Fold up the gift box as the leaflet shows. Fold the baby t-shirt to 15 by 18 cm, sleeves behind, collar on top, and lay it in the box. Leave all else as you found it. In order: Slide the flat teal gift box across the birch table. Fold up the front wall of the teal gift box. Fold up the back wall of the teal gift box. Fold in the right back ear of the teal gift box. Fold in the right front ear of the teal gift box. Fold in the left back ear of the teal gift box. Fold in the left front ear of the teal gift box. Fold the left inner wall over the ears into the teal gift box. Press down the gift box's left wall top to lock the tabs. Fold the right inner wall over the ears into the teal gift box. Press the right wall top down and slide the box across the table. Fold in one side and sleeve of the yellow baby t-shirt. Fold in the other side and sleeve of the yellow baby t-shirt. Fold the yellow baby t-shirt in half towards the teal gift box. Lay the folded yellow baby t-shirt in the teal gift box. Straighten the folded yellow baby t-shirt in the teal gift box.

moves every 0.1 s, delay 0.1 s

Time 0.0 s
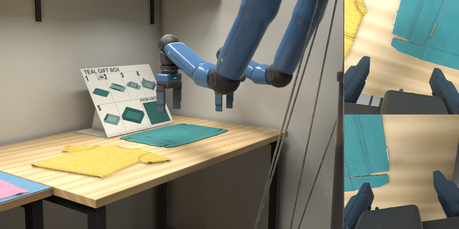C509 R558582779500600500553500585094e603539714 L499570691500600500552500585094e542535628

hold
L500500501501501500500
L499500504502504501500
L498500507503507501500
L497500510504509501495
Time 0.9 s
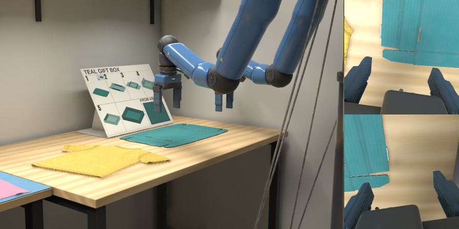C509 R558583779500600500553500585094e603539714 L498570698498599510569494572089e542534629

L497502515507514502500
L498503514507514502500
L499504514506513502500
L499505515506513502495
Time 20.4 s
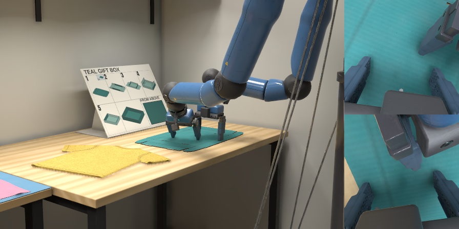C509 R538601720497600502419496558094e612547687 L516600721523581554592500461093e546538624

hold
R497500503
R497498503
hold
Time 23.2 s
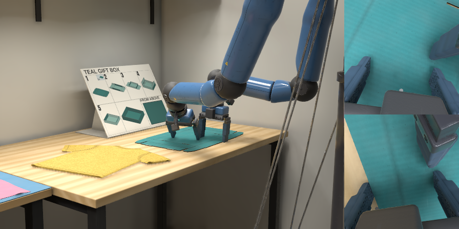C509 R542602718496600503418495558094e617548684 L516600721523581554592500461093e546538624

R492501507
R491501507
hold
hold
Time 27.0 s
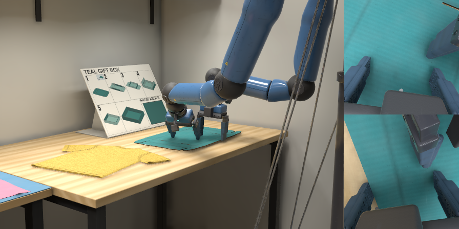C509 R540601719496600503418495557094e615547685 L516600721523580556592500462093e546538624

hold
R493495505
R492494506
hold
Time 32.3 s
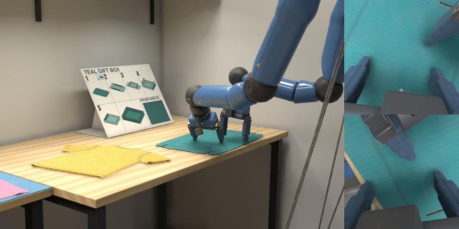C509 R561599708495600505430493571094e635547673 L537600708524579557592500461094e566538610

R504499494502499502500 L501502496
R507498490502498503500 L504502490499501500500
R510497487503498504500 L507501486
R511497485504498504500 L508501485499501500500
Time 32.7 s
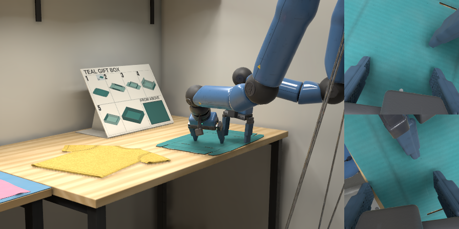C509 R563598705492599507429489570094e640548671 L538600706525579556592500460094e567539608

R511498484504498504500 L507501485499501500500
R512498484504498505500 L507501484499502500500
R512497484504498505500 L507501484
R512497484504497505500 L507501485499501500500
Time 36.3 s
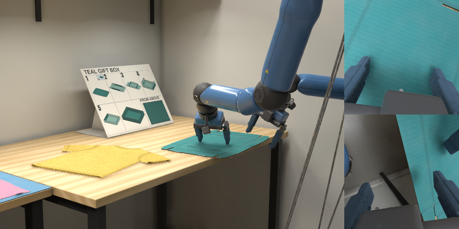C509 R580594681466590526428457555094e680541669 L541600700521582553593500464094e573543602

L499507500
hold
L500507499
hold
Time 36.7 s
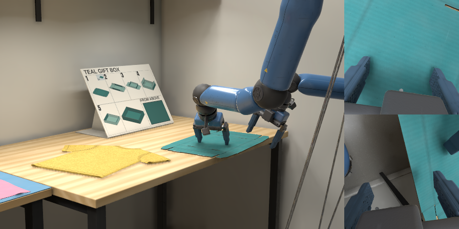C509 R581594681466590526428457555094e680541669 L541600701521582554593500464094e572542603

hold
L501507497
L502507495
L505507491499501501500
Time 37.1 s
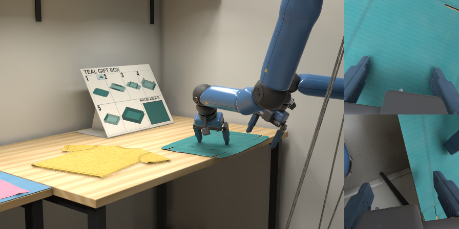C509 R581594681466590526428457555094e680541669 L541600701521581554593500464094e572542603

L507507487499502501500
L508507485499503501500
L508507484499503501500
L508507485499503501500
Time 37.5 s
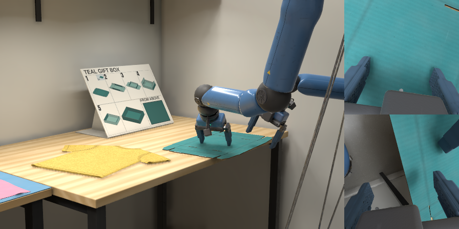C509 R580594681466590526428457555094e680541670 L543600696522581554592500462093e574544599

L508507485499504501500
L508507485
L508507485499503501500
L508508485499503501500
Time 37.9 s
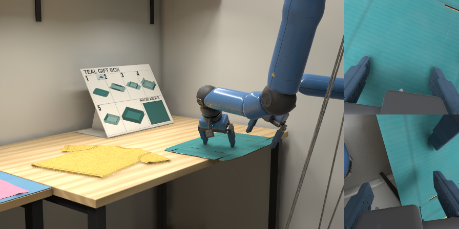C509 R580594681466590526428457555094e680541669 L546600691524581553591500459093e577545595

L507508487498503501500
L506508489
L505508491499502501500
L504508493
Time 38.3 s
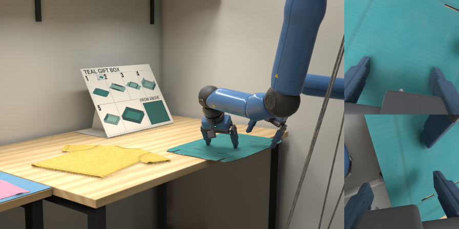C509 R580594681466590526428457555094e680541669 L548600687525581552590500456093e579546592

hold
hold
R499503501
R497505502
R495508504 L503509495
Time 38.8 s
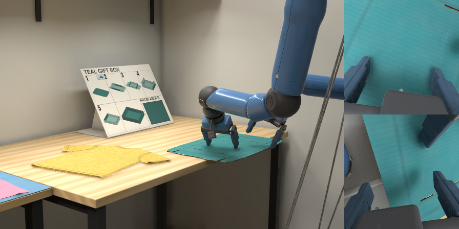C509 R580594681466590526428457555094e680541669 L548600687526581553590500456093e579546591

R495510505499501500500 L503510495
R494510506
R493509505 L503511496
R494507504
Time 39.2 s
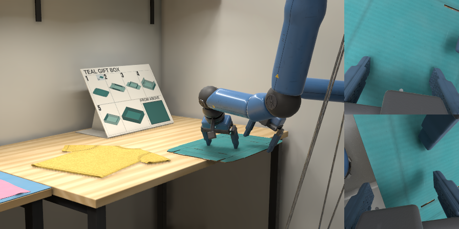C509 R578598683467591526429458556094e677542668 L548600687526581553590500456093e579546591

R496505503
R497502502
hold
R500500501
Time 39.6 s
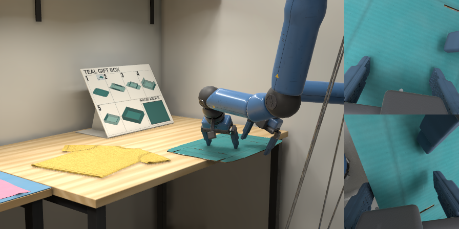C509 R576601684466591526429458556094e676543667 L548600687526581553590500456093e579546591

hold
hold
R498499501
R497498502
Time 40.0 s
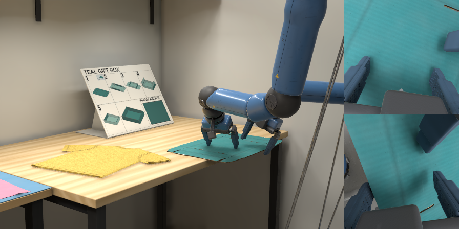C509 R576601685466591526429458556094e676543667 L548600687526581553590500456093e579546591

R497496502
R498494501
R498492501
R498492502
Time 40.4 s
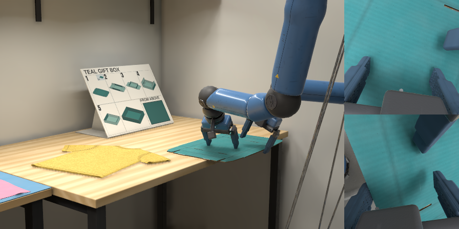C509 R576599685467591526429458556094e675543667 L548600687526581553590500456093e579546591

R498494502
hold
R497498501
hold
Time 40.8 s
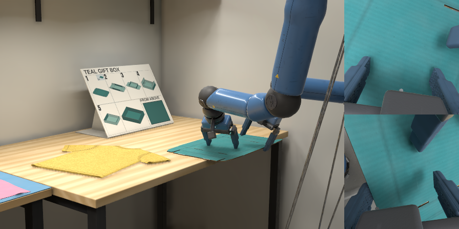C509 R576597685467591526428458556094e675543666 L548600687526581553590500456093e579546591

R497498501
R496495502
R496492502
R495490503
R494490504
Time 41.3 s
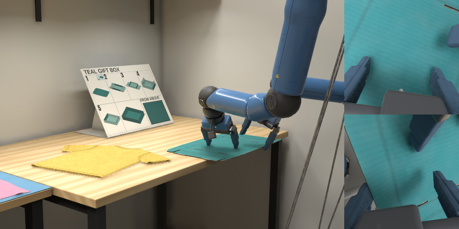C509 R576596685467591526428458556094e674543666 L548600687526581553590500456093e579546591

R493491504
R493492504
R494495504
R495497503
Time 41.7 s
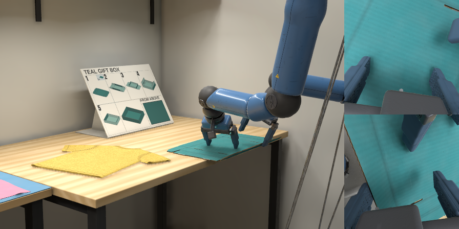C509 R574593686467591525428459556094e673544666 L548600687526581553590500456093e579546591

hold
hold
R493496504
R491493506
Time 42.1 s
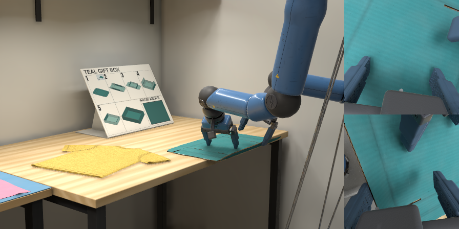C509 R574593687468591525428459556094e672544666 L548600687526581553590500456093e579546591

R489492507
R489494507
R490496507
R490497507
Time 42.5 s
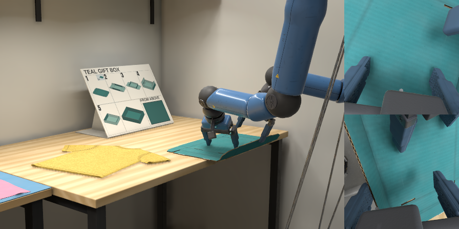C509 R572590688468591525428459556094e669545665 L548600687526581553590500456093e579546591

R490498507
R490499507
R490500507
R490501507
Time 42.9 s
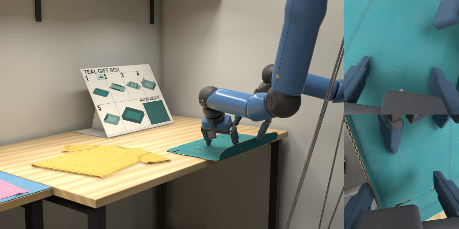C509 R569589690468591525428459556094e666546665 L548600687526581553590500456093e579546591

R490502507
R491503506
R492504506
R493504505
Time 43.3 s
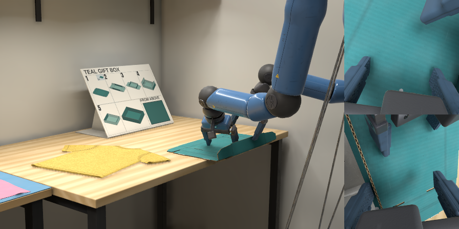C509 R566589692468591525428459556094e663546665 L548600687526581553590500456093e579546591

hold
hold
hold
hold
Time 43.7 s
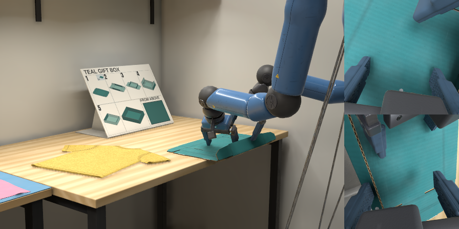C509 R565590693467591525428459556094e662546665 L548600687526581553590500456093e579546591

R500501499
R504499497
R506499495
R507500495
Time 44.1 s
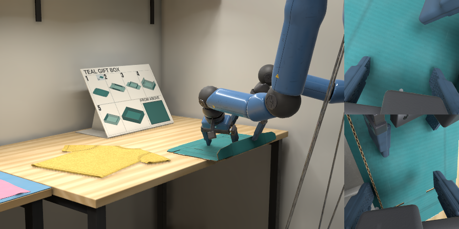C509 R567589692467591525428459556094e664546665 L548600687526581553590500456093e579546591

R507501495
R507502495
R504502497
hold
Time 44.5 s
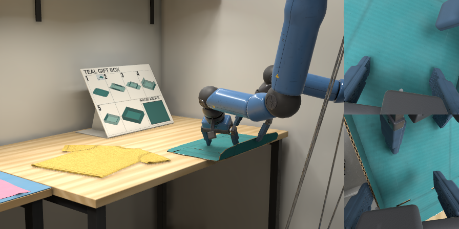C509 R570590689467591526429458556094e668545665 L548600687526581553590500456093e579546591

hold
hold
R502502498
R505505496
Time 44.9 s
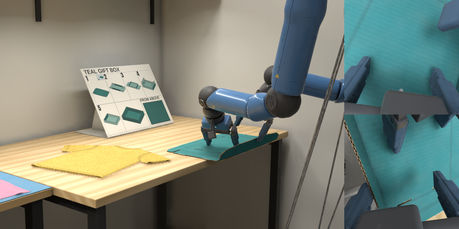C509 R571590689467591526429458556094e669545665 L548600687526581553590500456093e579546591

R506506495
R506506496
R504505497
R501504498
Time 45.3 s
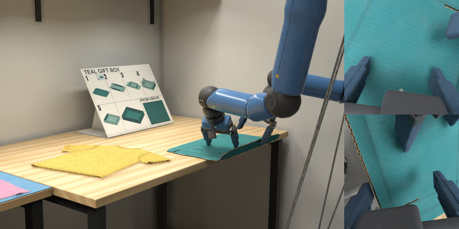C509 R573592687467591526429458556094e672544666 L548600687526581553590500456093e579546591

hold
hold
R500500501
hold
hold
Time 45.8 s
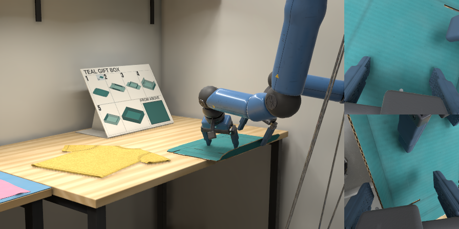C509 R574593687466591526429458556094e673544666 L548600687526581553590500456093e579546591

hold
hold
R499500501
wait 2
R499501500
hold
L502510496
L502507496
L502504498
